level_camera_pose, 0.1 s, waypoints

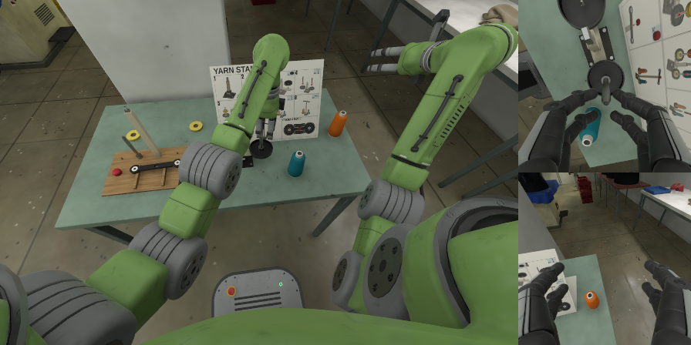R 393 316 572, 7 53 84, 100 1 -9, 116, tips 18 -66 147, 18 66 147, -18 66 146, -18 -66 147. L 24 502 482, -1 100 -1, 19 1 98, 20, tips 19 19 147, 18 -18 147, -18 -17 146, -18 17 146. Base. Camera 664, 0 85 53, 100 0 0
R598579393507553584600501491116t500500500i500500500m500500500r500500500 L506626370499600499519501598020t500500500i500500500m500500500r500500500 B500500500

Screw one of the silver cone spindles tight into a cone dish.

R598579393507553585600500492117m500499500 L506626374500600500452500588020t500499500m500499500r500501500 B500499500
